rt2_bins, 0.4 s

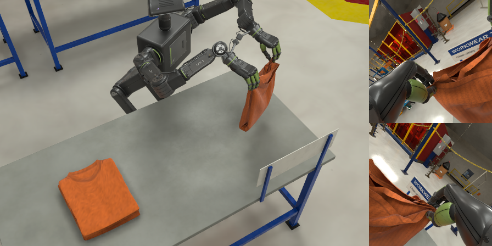R 610 -157 407, 38 0 -92, 92 0 38, 2, tips 14 41 122, 21 58 125, 3 58 125, -12 53 122, -28 55 109. L 609 52 402, 37 -2 -93, -93 5 -37, 1, tips 18 -42 122, 21 -59 126, 4 -56 125, -13 -51 122, -28 -53 109. Base. Camera 1074 -1428 1721, -35 54 -77, 84 54 -1

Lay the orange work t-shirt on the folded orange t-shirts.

0 128 128 128 128 128 128 255 128 128 128 128 128 128 128 128 128 128 128 128 128 128 128 128 128 128 128 128 128 255 128 128 128 128 128 128 128 128 128 128 128 128 128 128 128 109 67 116
